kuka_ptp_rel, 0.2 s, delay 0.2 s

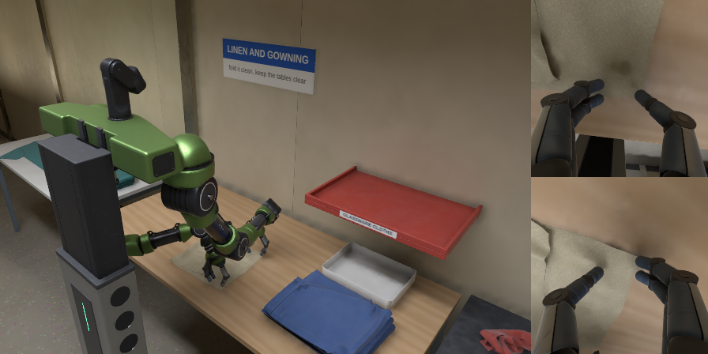R joints -16 30 61 38 -98 79, 591 -9 28, 2 -2 -100, 49 -87 3, 43, tips 0 -31 146, 12 30 147, -12 30 147. L joints -36 -12 113 30 -74 129, 335 -26 29, 1 0 -100, 8 -100 0, 42, tips 0 30 146, 12 -29 146, -12 -29 146. Torso joints 636. Base. Camera -524 -1007 1107, 69 58 -43, 65 -76 1

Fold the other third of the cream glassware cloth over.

R: PTP_REL {A1 -0.05, A2 0.00, A3 0.08, A4 0.01, A5 -0.03, A6 0.09}
L: GRIP(42.0)
